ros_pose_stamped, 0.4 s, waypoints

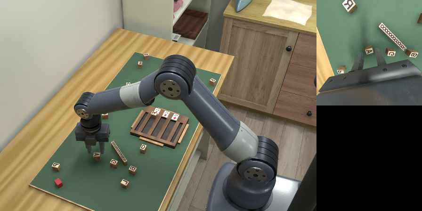R 607 13 63, 0 0 -100, -96 -28 0, 35. Base. Camera 141 713 1079, 22 -68 -70, -95 -32 1
pose: {position: {x: 0.6068, y: 0.0134, z: 0.0634}, orientation: {x: 0.799, y: -0.601, z: 0.001, w: 0.002}}
gripper: {position: 0.0347}
base: {forward: 0.0000, left: 0.0000, turn_left: 0.000}

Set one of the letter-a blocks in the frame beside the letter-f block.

pose: {position: {x: 0.6072, y: 0.0128, z: 0.0381}, orientation: {x: 0.807, y: -0.591, z: 0.002, w: 0.002}}
base: {forward: 0.0000, left: -0.0001, turn_left: 0.000}
